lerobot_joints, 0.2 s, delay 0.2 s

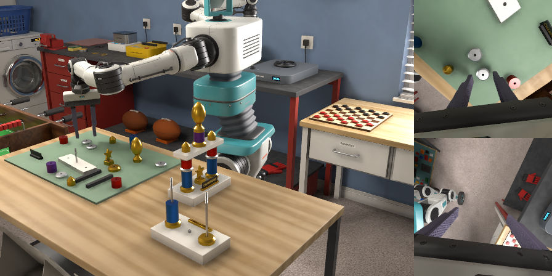R joints 105 6 67 127 65 97 43, 138 -507 1093, 0 0 -100, 0 -100 0, 128. L joints 73 62 -78 97 -98 88 -11, 466 352 907, 0 0 -100, 72 70 0, 53. Torso joints 395. Base. Camera -684 1619 1506, 42 -84 -35, -90 -44 -1
{"right_j1.pos": 105.3, "right_j2.pos": 5.9, "right_j3.pos": 67.4, "right_j4.pos": 126.7, "right_j5.pos": 65.2, "right_j6.pos": 96.9, "right_j7.pos": 42.8, "right_grip.pos": 100, "left_j1.pos": 73.5, "left_j2.pos": 62.0, "left_j3.pos": -78.0, "left_j4.pos": 97.3, "left_j5.pos": -98.0, "left_j6.pos": 88.2, "left_j7.pos": -11.3, "left_grip.pos": 41, "t1.pos": 394.8, "forward.pos": 0.0, "left.pos": 0.0, "turn_left.pos": 0.0}

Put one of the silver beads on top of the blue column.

{"right_j1.pos": 105.3, "right_j2.pos": 5.9, "right_j3.pos": 67.4, "right_j4.pos": 126.7, "right_j5.pos": 65.2, "right_j6.pos": 96.9, "right_j7.pos": 42.8, "right_grip.pos": 100, "left_j1.pos": 70.9, "left_j2.pos": 61.8, "left_j3.pos": -78.9, "left_j4.pos": 96.3, "left_j5.pos": -99.6, "left_j6.pos": 85.0, "left_j7.pos": -11.9, "left_grip.pos": 41, "t1.pos": 394.8, "forward.pos": 0.0, "left.pos": 0.0, "turn_left.pos": 0.0}
